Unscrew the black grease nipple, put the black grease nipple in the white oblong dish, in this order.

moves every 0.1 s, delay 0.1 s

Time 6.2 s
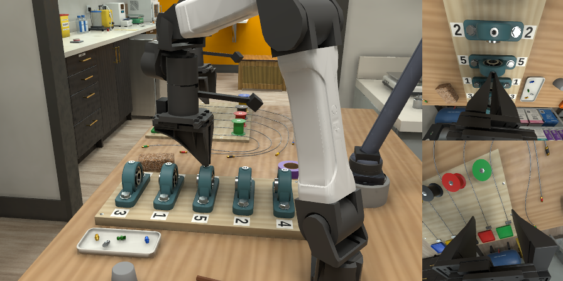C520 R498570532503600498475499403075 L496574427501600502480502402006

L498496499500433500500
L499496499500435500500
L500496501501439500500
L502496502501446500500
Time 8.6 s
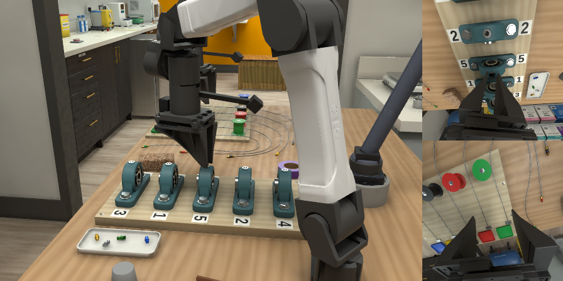C520 R498570532503600498475499403075 L497574427502600502447503415019

L501497503503566502500
L501497503503566502500
L502498501503566502500
L502498501503567502500
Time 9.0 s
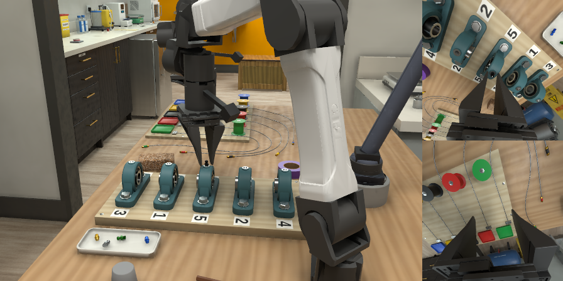C520 R498570532503600498475499403075 L496574428502600502401502485019

L502497502502567502500
L502497502502567503500
L502499502502565502500
L500499500502560502500
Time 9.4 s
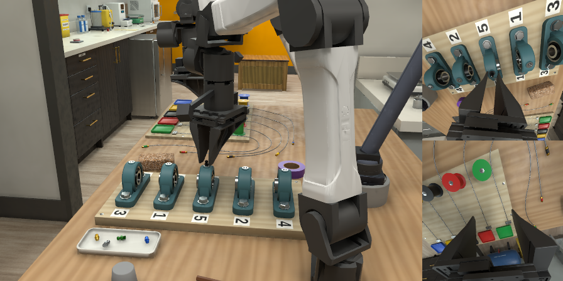C520 R498570532503600498475499403075 L496574428501600503425499566019

L498499499501553502500
L500499500501534502500
L499499499501515501500
hold
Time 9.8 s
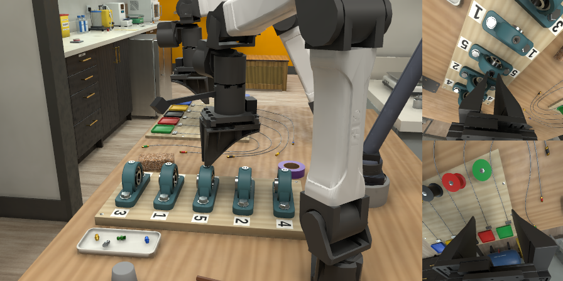C520 R498570532503600498475499403075 L496574428502600502482498598019

hold
L499499498501500501481
hold
L499499499
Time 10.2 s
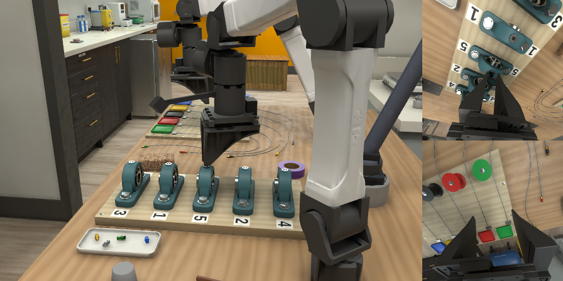C520 R498570532503600498475499403075 L496574428501600503485498599019

hold
hold
hold
hold
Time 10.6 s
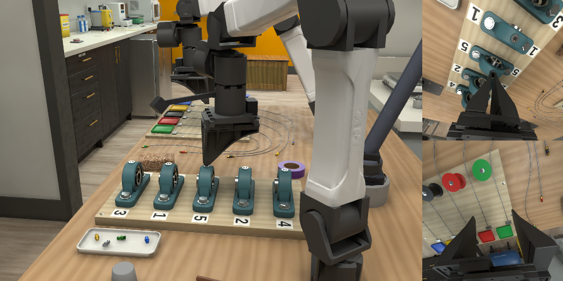C520 R498570532503600498475499403075 L496574428502600502485498599006

hold
L499499500501497500500
L500501500499481500500
L501502500498461499500
L499503498497444498500
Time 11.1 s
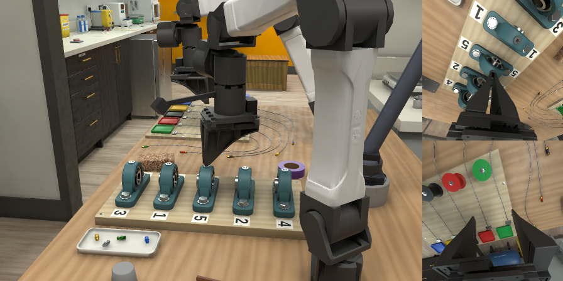C520 R498570532503600498475499403075 L497574428501600503472498596006

L497503497497437498500
L498503498497434499500
L498502498497434499500
L498502498497433498500
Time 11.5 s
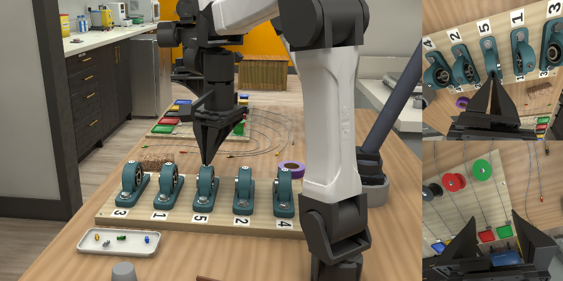C520 R498570532503600498475499403075 L496574427501600502411500545006

L499502498498433498500
L498502498498434499500
L498502498498434499500
L498500499499434499500
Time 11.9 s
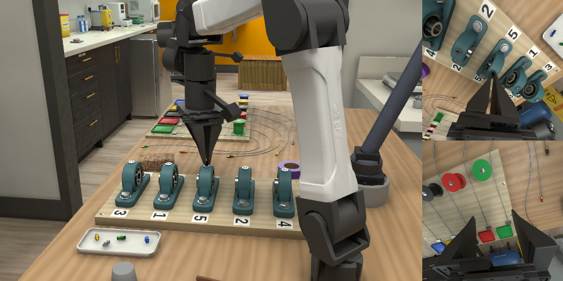C520 R498570532503600498475499403075 L496574427501600503408502462006

L498498499500433500500
L498497499500434500500
L498497500501434500500
L499496500501434500500
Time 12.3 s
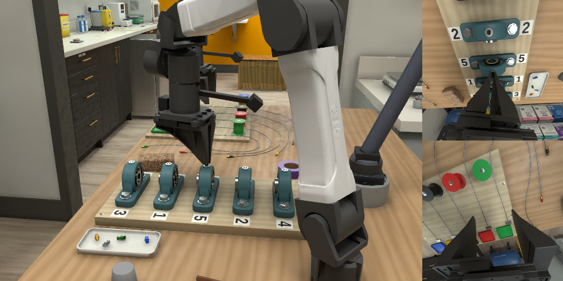C520 R498570532503600498475499403075 L496574427500600502469502405006

L498495500501434500500
L498494500501433500500
L498493500501434500500
L501493500501438500500
